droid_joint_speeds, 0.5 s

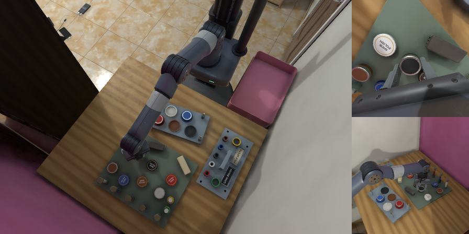R joints 6 72 29 0 78 -59, 720 -67 48, 1 0 -100, -80 60 -1, 49. Torso joints 472. Base. Camera 824 168 1116, -31 -14 -94, -44 90 1

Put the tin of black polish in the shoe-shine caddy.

[-0.18, -0.63, 0.96, 0.00, -0.33, 0.18, 0.65, 0.000, 0.000, 0.000, 0.000]
